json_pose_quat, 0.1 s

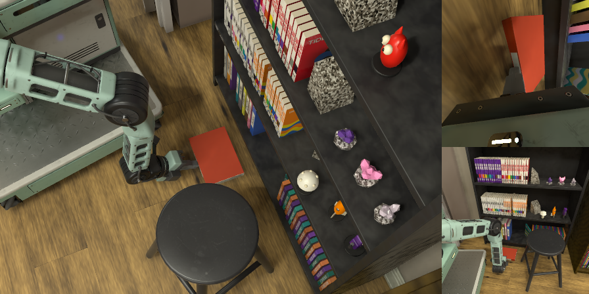R 467 293 17, 13 77 -62, 10 61 79, 0. Camera 1037 38 1610, -33 21 -92, 52 85 0
{"arm": {"position": [0.467, 0.293, 0.017], "rotation": [0.038, 0.076, 0.896, 0.436], "gripper": 0.000}}

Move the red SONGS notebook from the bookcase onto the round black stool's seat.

{"arm": {"position": [0.470, 0.312, 0.016], "rotation": [0.038, 0.075, 0.896, 0.436]}}
